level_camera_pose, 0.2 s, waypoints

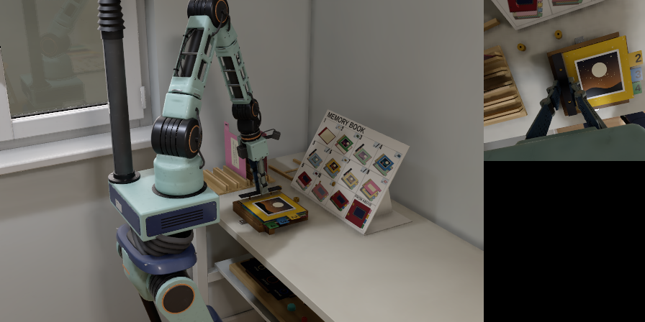R 54 877 1946, 18 98 9, 47 0 -88, 21. Base. Camera 954, 0 37 93, 100 1 0
R514719736518598509547500412021 B500500500

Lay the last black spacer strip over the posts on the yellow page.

R514721736518598509547500412000
